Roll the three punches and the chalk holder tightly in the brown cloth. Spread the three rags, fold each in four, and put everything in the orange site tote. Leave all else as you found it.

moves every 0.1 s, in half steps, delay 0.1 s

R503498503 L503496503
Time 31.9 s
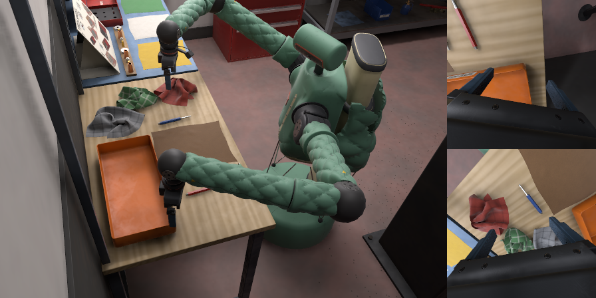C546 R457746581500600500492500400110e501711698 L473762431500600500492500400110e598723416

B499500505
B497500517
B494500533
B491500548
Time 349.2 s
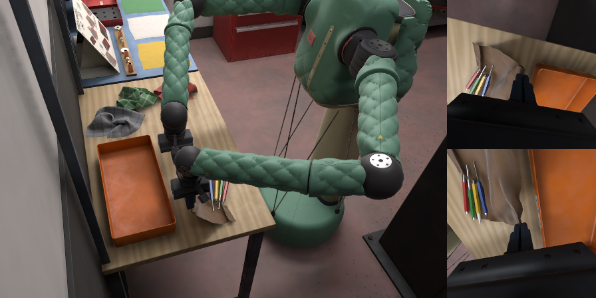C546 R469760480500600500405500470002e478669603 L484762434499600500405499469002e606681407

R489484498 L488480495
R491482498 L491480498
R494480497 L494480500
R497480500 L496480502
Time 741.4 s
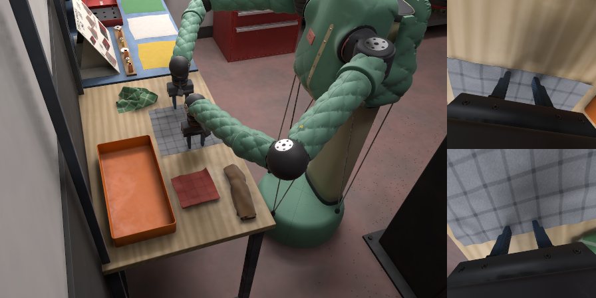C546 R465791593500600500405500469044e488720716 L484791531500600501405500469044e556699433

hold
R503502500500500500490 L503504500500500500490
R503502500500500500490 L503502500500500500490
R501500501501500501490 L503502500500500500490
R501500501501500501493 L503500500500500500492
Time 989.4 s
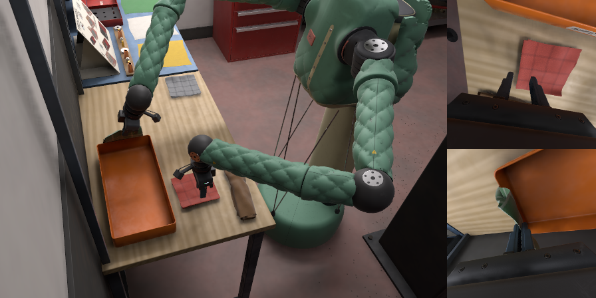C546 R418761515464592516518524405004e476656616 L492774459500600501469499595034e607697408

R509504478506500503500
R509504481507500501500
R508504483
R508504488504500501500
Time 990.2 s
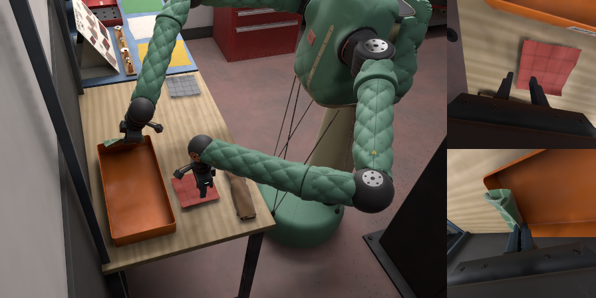C546 R420764508463590523518531407004e478659606 L492774459500600501469499595034e607697408

hold
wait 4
R503498503
R503498500501500501500
R505500494503500500500
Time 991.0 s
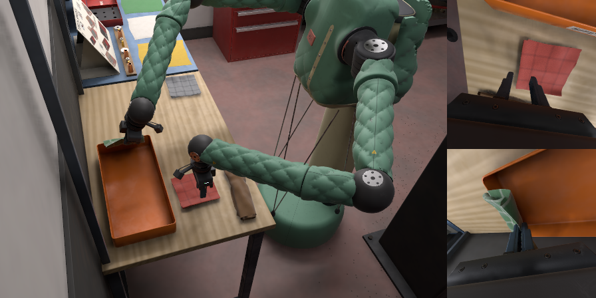C546 R420764508463590523518531406004e478660606 L492774459500600501469499595034e607697408

R507502490504500501500
R508506485504500501500
R506506484504500501500
R509504484504500501500
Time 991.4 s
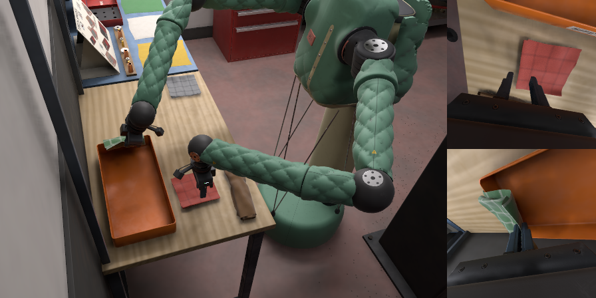C546 R421765505462589525517533407004e480661602 L492774459500600501469499595034e607697408

R508504485504500501500
R508506485504500501500
R508508485504500501500e512550460
R508506485506500503500e512554463
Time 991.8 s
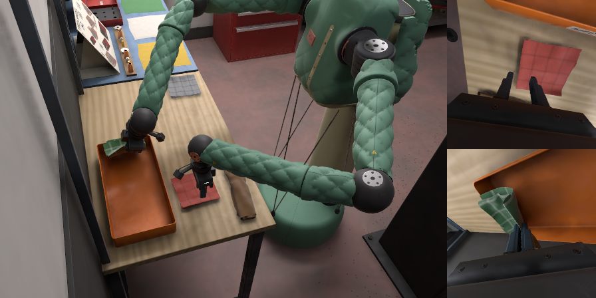C546 R423767501462588528517536408004e482664596 L492774459500600501469499595034e607697408

R508508485e511556464
R508510485504500501500
R506512487
R508512488501498501500
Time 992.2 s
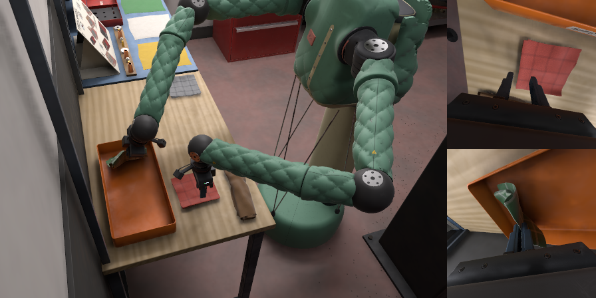C546 R424770498461587531517540410004e483670592 L492774459500600501469499595034e607696408

R507512490501498501500
R508512488504500501500e519552461
R507512490e516558464
R505514488e515560465
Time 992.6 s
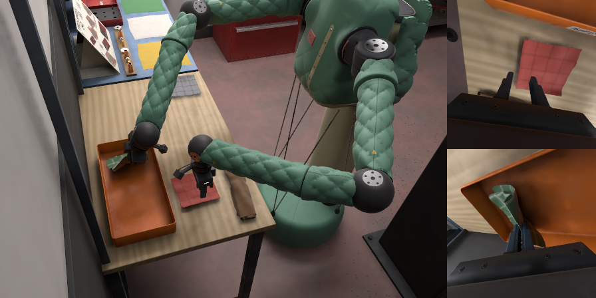C546 R425773495461586532517541411004e485674588 L492774459500600500469499595034e607696408

R504514490501500501500e517556469
R507514490503500503500e521552462
R508514491
R508514491503500500500
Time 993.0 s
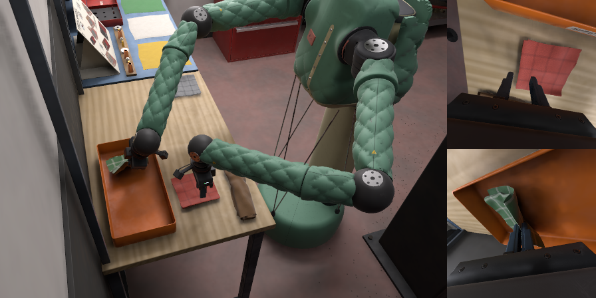C546 R425777492460585534517543411004e486680586 L492774459500600501469500595034e606696408

R504514493503500500500
R504516493
R505516494501500501500e521560468
R507518495e520564469
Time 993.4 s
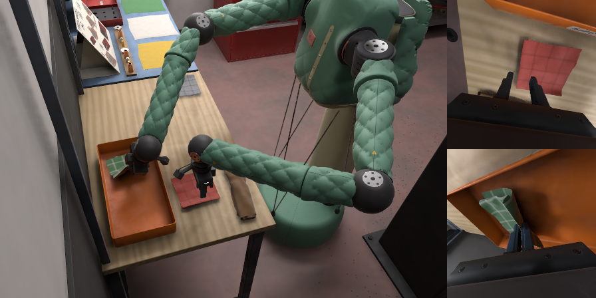C546 R426780489460585535517545412004e488684582 L492774459500600501469499595034e606697408

R505520497501500501500e522562466
R504516496503498503500e526554465
R504512496e528544460
R504508498501500501500e526538465
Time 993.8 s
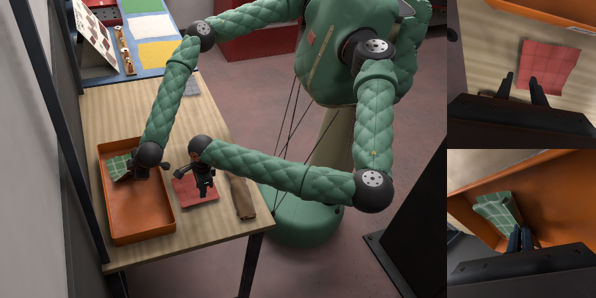C546 R427785488460584537517546413004e490691580 L492774459500600501469500595034e606697408

R504504501
R503500503
hold
hold
hold
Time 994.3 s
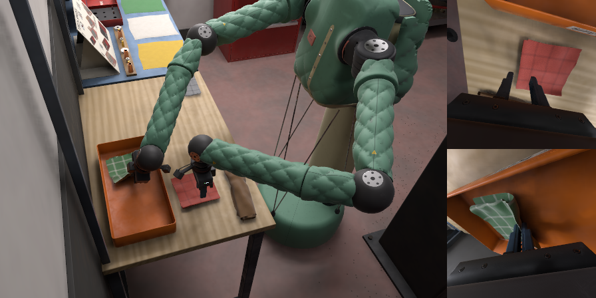C546 R427786487459583537516547413004e491693579 L492774459500600501469499595034e606696408

hold
R500498506501500499500
R499496510
R498496514503500500500
R497496519
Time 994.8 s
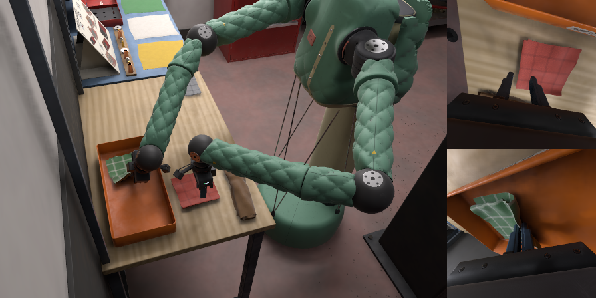C546 R427786488460583538517548414004e491693579 L492774459500600501469499595034e606696408

R497498519
R497498516503500500500
R498498514
R501498511
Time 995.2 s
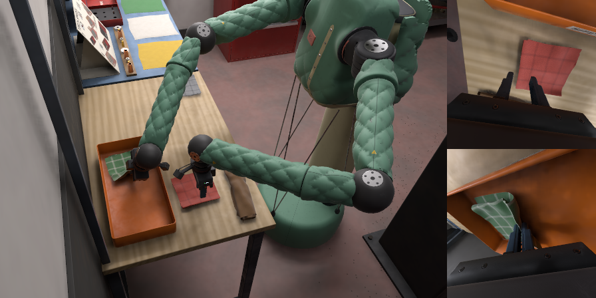C546 R426787490460582540517549415004e489692580 L492774459500600500469500595034e606696408

R499496510
hold
hold
hold
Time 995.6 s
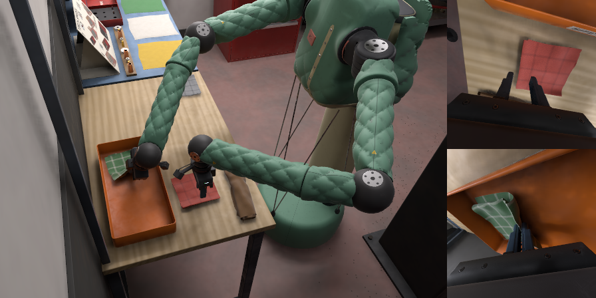C546 R425786491460582540517550415004e489692581 L492774459500600501469499595034e606696408

R502498504501500501510
hold
hold
R502496504
hold
